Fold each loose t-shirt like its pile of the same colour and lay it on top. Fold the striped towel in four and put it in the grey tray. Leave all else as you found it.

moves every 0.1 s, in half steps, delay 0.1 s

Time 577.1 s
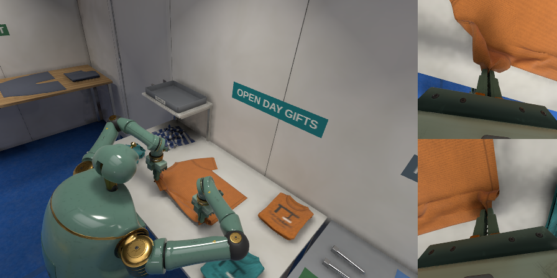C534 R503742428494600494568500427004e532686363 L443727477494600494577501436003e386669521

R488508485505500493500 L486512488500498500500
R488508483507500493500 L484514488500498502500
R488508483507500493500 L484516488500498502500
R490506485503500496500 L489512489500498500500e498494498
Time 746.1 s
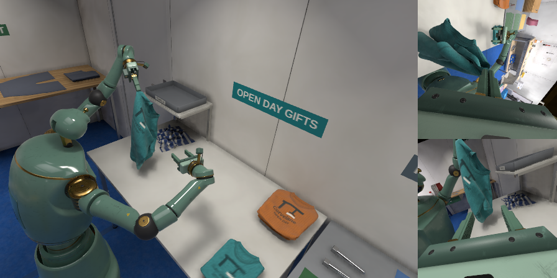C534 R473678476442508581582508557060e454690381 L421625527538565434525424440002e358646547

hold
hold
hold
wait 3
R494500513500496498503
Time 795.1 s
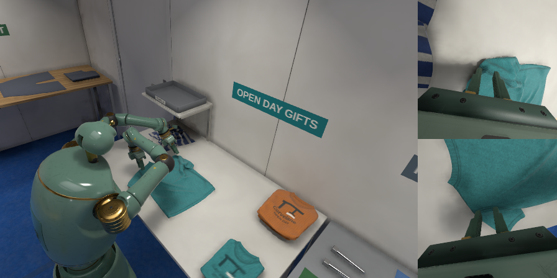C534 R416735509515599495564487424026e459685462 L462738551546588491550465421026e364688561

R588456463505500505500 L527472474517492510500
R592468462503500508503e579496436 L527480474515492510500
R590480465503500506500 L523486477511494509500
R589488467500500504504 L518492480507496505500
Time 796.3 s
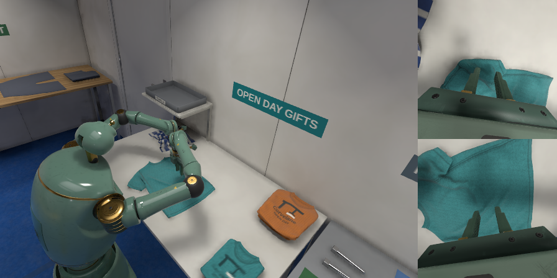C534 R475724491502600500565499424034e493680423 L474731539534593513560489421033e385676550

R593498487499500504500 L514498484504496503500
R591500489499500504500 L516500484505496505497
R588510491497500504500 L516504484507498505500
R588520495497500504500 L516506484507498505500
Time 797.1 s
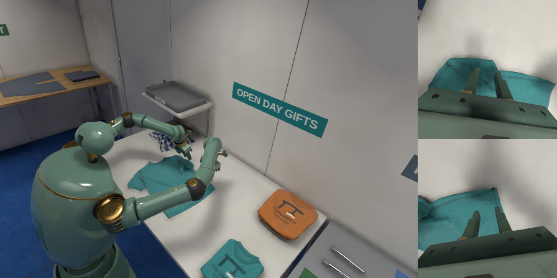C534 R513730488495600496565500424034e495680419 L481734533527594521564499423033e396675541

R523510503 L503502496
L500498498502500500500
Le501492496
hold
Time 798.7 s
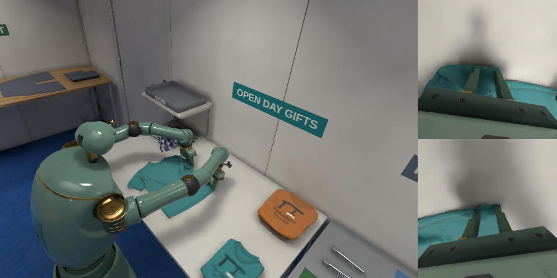C534 R515747490483598486564500423034e489690434 L484747538514598511565499424033e404685535

hold
L500498498
hold
R498500498 L500500498
L500502500
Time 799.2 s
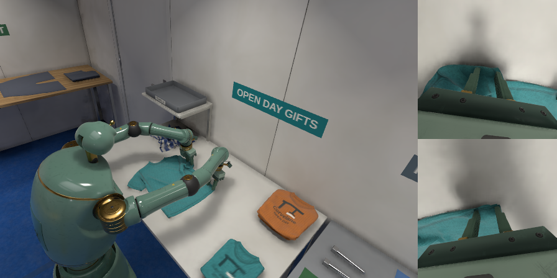C534 R515748490484598486564500423034e488690434 L484747538513599511565500424033e404685535

L498504500
R500502500 L498504500
L498504500
hold
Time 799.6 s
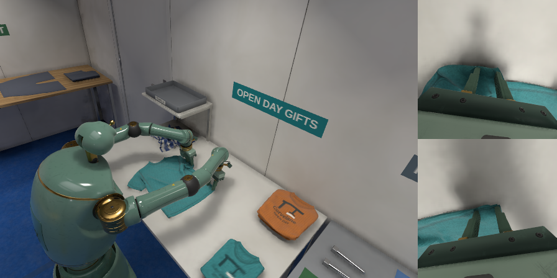C534 R515748490484598486564500423034e489691434 L483748538513599511565500424033e404686535

R498500498 L500502498
R498502498500500500495 L500502498500500500496
R498502500 L498502500
R496502502500500500496 L496502502500500500492
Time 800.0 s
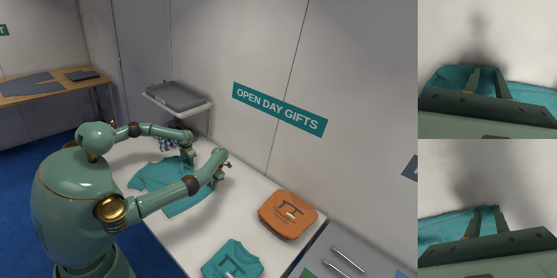C534 R515748490484598486564500423029e489691434 L483749538513599511565500424029e404687535

R495502505 L497502504
R495502505500500500495 L496502502500500500495
L496502502
R496502502500500500494 L496502502500500500495
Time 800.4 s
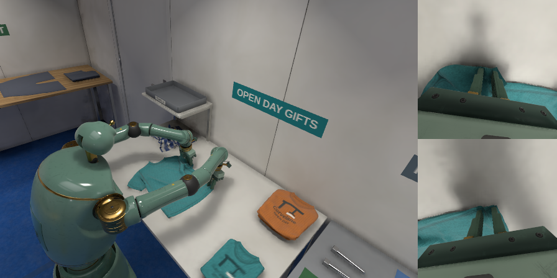C534 R515748491484598486564500423020e488691435 L483749539513599511565500424019e404687535

R495504505 L497502504
R495502505500500500496 L497502504500500500496
R494502503 L496502502
R494504503500498502497 L496502502500500500497
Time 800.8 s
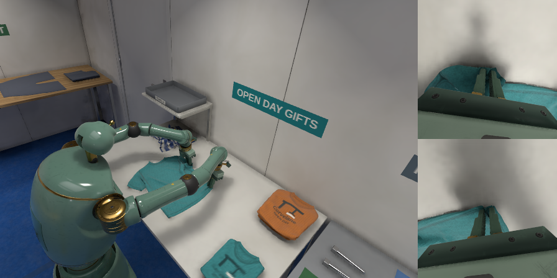C534 R514748491484598486564499423011e488691435 L482750540513599511565500424010e403687536

R495502505 L497504504
R495502505500500500495 L495504505
R497504504 L495504505
R496504502 L497504506
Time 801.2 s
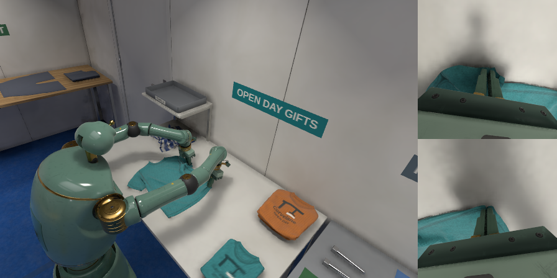C534 R513748492484598486564499423002e487691436 L481750540514599510565499424006e402687537

L497504504
hold
R498502500
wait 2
L498492502502500500500
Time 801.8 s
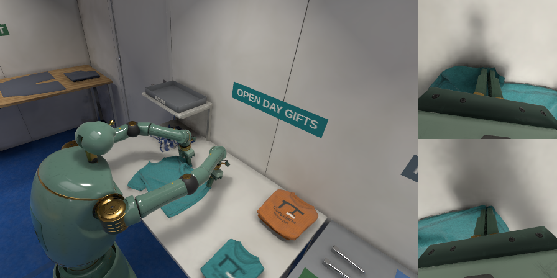C534 R513748492484598486564499423002e487691436 L481750541514599510565499424006e402687537

L499486506506500497500
L497480512507498495500
L496478519507494491495
L495478527507490489500
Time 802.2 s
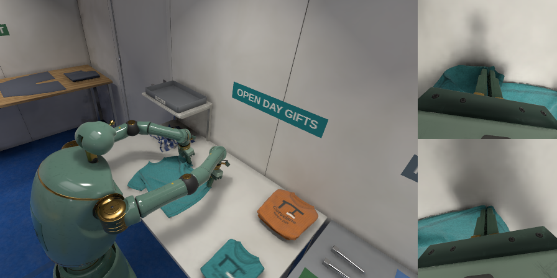C534 R513748492484598486564499423002e487691436 L481748542515598514565500424005e401686539

L494484535505490489500
L493490543505488489500
L492492547504488487500
L493496541505490491500
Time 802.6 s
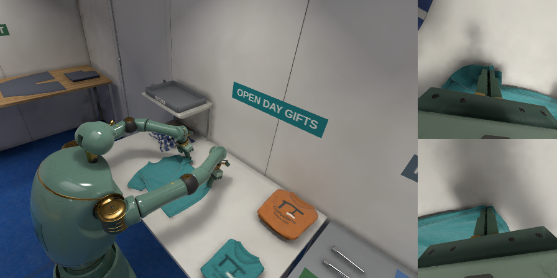C534 R513748492484598486564499423002e487691436 L480745550522596519571498429003e396684543

L494498533503494494500
L496498519
L497498506502498498500
hold
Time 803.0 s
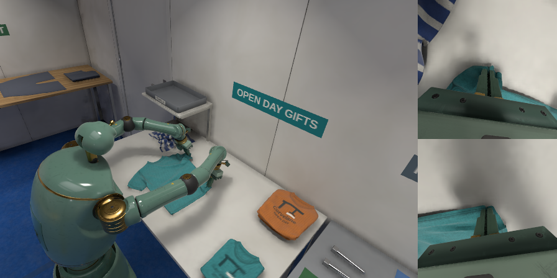C534 R513748493484598486564500423002e487691436 L479744556526594522574495433003e393684546

hold
hold
R500500498504500498500 L496492497502502500500
R498494496507500493500 L491484489504502500500
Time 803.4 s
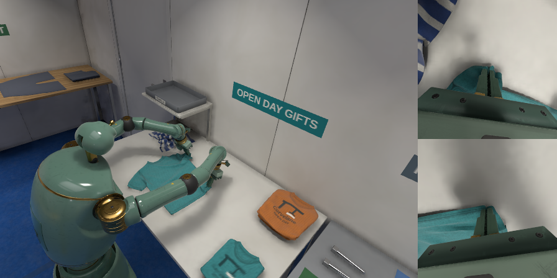C534 R513748493484598486564500423002e487691436 L479744556526594523574496433003e393684546

R497486494510500487500 L486474484506502497500e483474508
R495480493514500482500 L481468480505504495500e477470511
R493478493516500482500 L477468477505506495500e473472513
R493480491516500482500 L474470473507506495500
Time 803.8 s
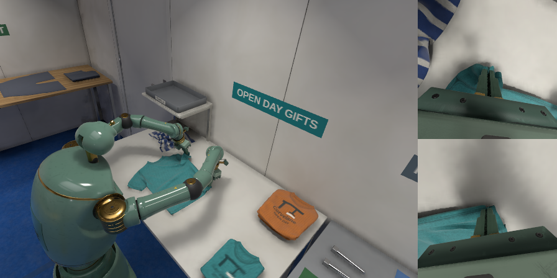C534 R512746492492599493564500423002e493689427 L476740553529592525573496431003e389680548

R491484489518500480500 L473474473509504495500
R489482489518500480500 L471476473509504493500
R486484488518500480500 L468476470509504493500
R486486488518500480500 L468478470509504493500
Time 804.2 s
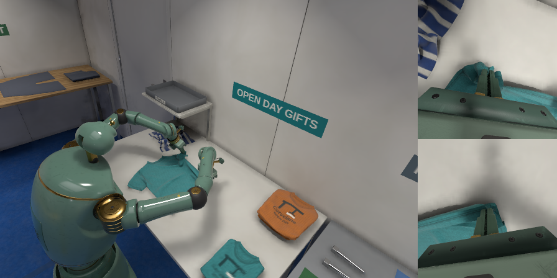C534 R510743490507600506564500424002e497689415 L471734548534589530570497428003e383674550

R484488486516500480500 L468482470509504493500
R484490484516500480500 L466486470511504493500
R484492486516500480500 L467492474511502491500
R486496486516500480500 L469498474509502491500
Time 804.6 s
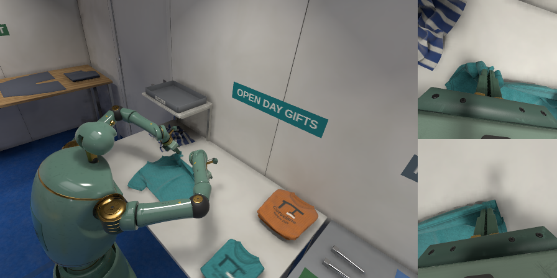C534 R507740487521596518565500424002e499690405 L464730541540585535567498426003e377670552

R486502488516500482500 L471506473509502493500
R486506488516500482500 L471514475509502493500
R486510488516500480500 L471524475509502493500
R486512488516500480500 L471532475509502493500
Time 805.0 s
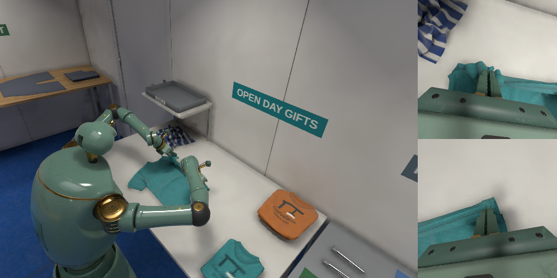C534 R504741485534589530565500424002e500692397 L458731536546579540566499425003e374669553

R486516488514500482500 L473536477509502493500
R488516487512500484500 L477538481507502493500
R491514491510500487500 L480534484505500495500e508512501
R493512495509502491500 L484526488505500495500e512508497
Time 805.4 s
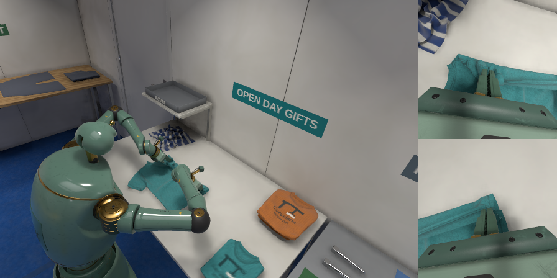C534 R501744482546580539565500424002e500695392 L452739531551574544565500424003e375673554

R496504497 L491514493
hold
hold
hold
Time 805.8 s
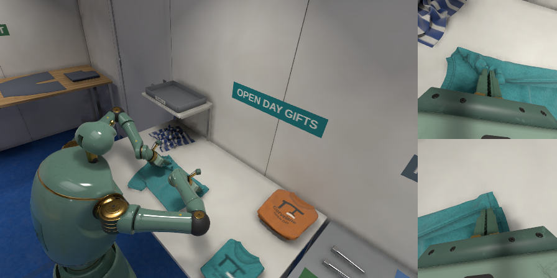C534 R500745482549577542565500424002e500697391 L450743529553572545565500424003e377674554

R495500495498500500500
R487500490496500502500 L498500498502500498500
R478498485497500504500 L496502499503500496500
R473498479495500507500 L494504499503500496500
R471498477493500507500 L494504497503502496500
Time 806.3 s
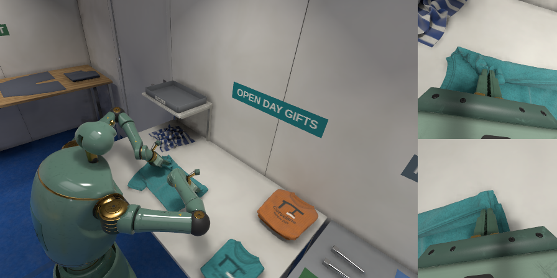C534 R497745480547578540565500424002e500696391 L450743529554571546565500424003e377674554

R471498479493500507500 L494504497503502496500
R476498483495500505500 L494504499503500496500
R482500488497500504500
R491500493 L498500498
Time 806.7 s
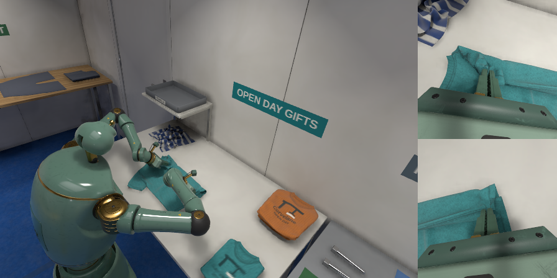C534 R491745476544582537565500424002e500695390 L449744529556568547564500424003e377676554

hold
hold
hold
hold
R501500496500500500514 L498500498502500500514
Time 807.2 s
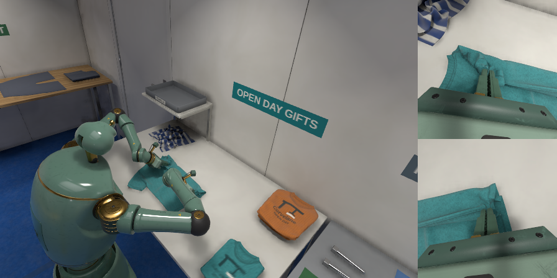C534 R490745475543583536565500424002e500695390 L449744529556568548564500424003e377676554

R503500494500500500515
R503500492 L498500498
R503500494500500500509 L498500498500500498509
R503500494
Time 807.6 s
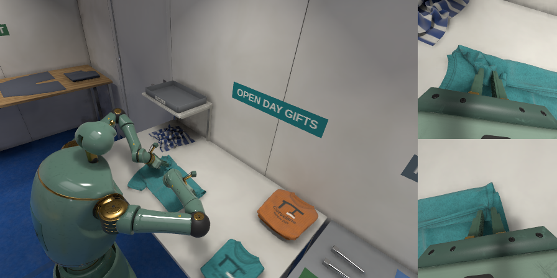C534 R491745474543583536565500424027e500695389 L448744529557567548564500424026e377676554

R503500494 L498500498
hold
hold
hold
R487496490498502500504 L487498490499500504505
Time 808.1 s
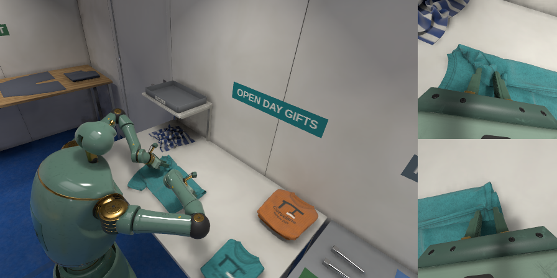C534 R492746473542583536565500424026e500696387 L448745528557567548564500424026e377677554

R475492479496502502500e501484496 L473494479495500509500
R466486472495500507500 L464488468490500513500
R464480470493500511500 L457482463486502518500
R464474470490500513500 L455472461485504522500
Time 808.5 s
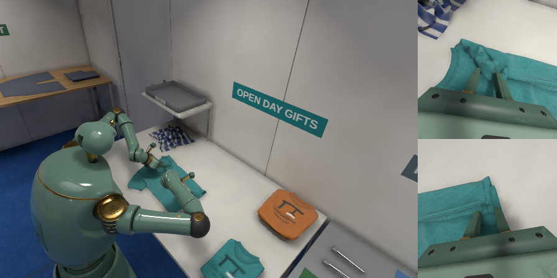C534 R487744469541585534564500424030e500693387 L443743525553572545564500424031e377674554

R467468474488500514500 L453460459483504526500
R469466476486500516500 L455454459483506528505
R471468477486500516505 L455456459481506528503
R471476477486500516500 L454470457481506528500
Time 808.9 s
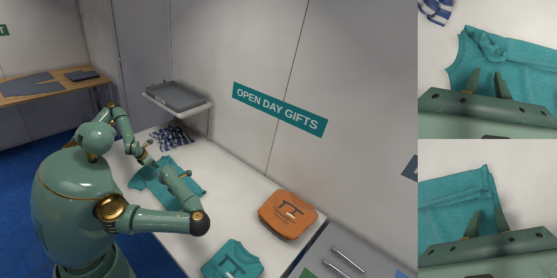C534 R480738463532591527564500423030e500689386 L434736516541585535562502421033e372663552

R471486475486500516500 L452484456481506527500
R469496474486500516497 L450494452481506527500
R466500472488500516500 L447500450479506527500
R466500472488500516500 L447506450479508527500
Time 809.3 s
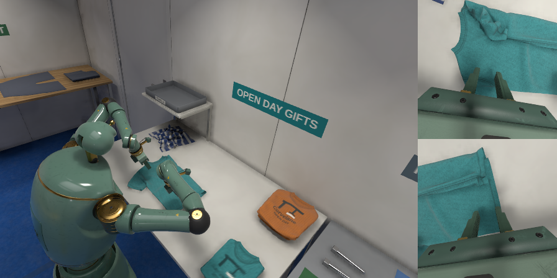C534 R474735458522596517564499423032e500686386 L424731507525595521558503418034e369658551

R466502472488500516500 L445508448481508527500
R467504474488500516500 L447510448481508525500
R469504474488500514500 L452510452483508522500
R475502479491500511500 L459510461486506520500
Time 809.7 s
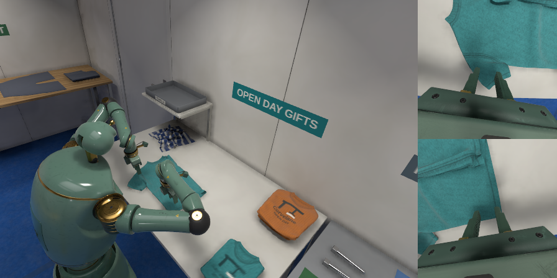C534 R467735452511599509564500423032e500687386 L413732496508599506553501415034e370658550

R482502484493500507500 L468508472490504515500
R491500491497500504500 L484504484
hold
L498500498498500500500
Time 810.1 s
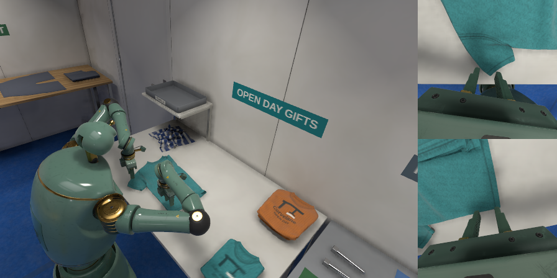C534 R463736449505600504564500424032e500688386 L406734490498600499550500413034e372659550

hold
hold
R500506498 L500508498500498500500
R498516496 L501518496502494500503
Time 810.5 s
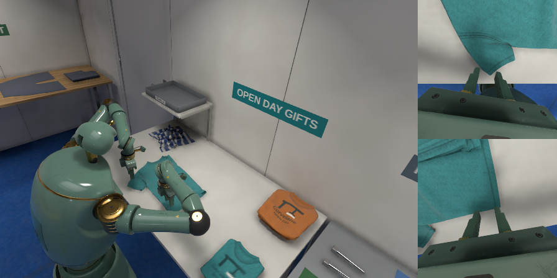C534 R463736449504600504564500424032e500688386 L406734490498600498550499413034e371660551

R497526494 L501530494502490498500
R499532494 L499538490502488498495
R499534494 L499542490502488498500
R499534492498500500500 L501542490501488496500
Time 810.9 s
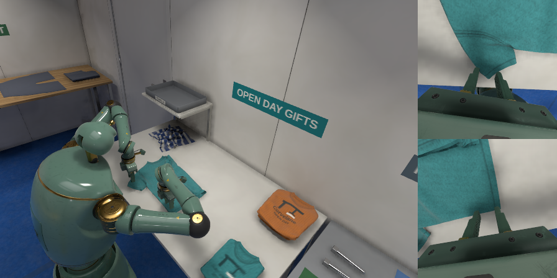C534 R463741448504600504564500423032e500691385 L406740489498600499555500417032e376662550

R499526494 L501534494501488496500
R498518496 L500522496500492498500
R498508496 L498510496
hold
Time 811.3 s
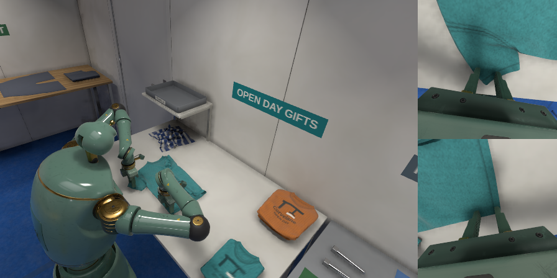C534 R463747447504600503564499423032e500694384 L407748487500600500562500421032e380666549

R500500500 L500500500
hold
hold
hold
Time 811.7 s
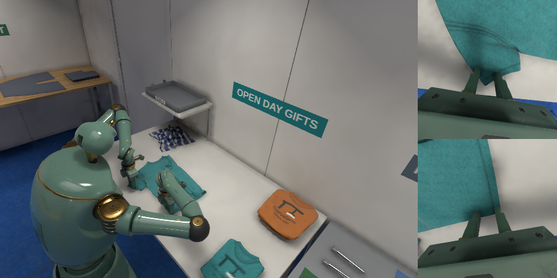C534 R463747447504600503564499423032e500694384 L406748487500600500562500421032e380667549

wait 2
L500502498
R500502498
L498504500
R498502500 L498504500
L498504500
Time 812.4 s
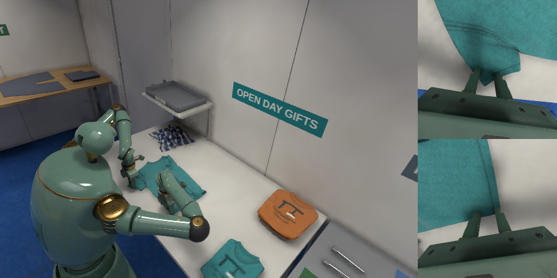C534 R463748446504600503564500423032e500694383 L406749487500600500562500421032e381667549

R500500500 L500502498
R500500498 L500502498
R498502500500500500495 L500502500502500500495
L500502500
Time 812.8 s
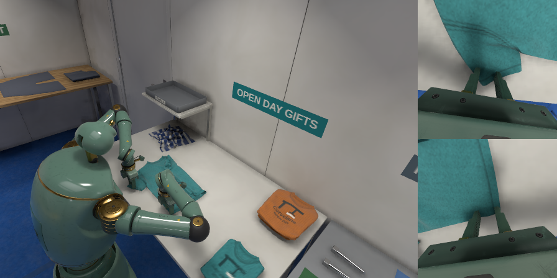C534 R463748446504600503564500423032e500695384 L406750487500600500562500421032e381668549

R496500502500500500490 L500502500500500500495
R496500502
R497502504500500500496 L498502500500500500496
R497502504
